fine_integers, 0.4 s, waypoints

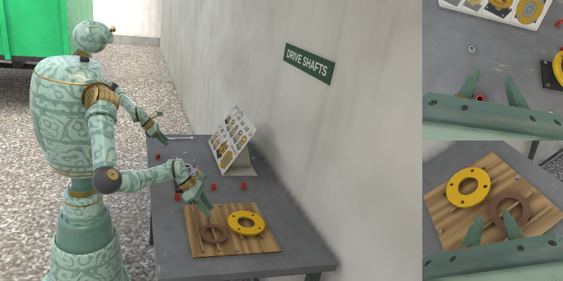R 366 -534 93, 49 -50 -71, -71 -71 1, 38. L 452 75 112, 65 -26 -71, -37 -93 0, 49. Base. Camera -274 -1474 890, 50 77 -40, 85 -51 10
36587,-53421,9256,24647,-10153,10018,3825,45183,7464,11232,27257,-5252,11222,4881,0,0,0

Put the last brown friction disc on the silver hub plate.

39542,-55682,3242,24647,-10155,10017,3825,45180,7442,11216,27265,-5277,11215,4881,0,1,0
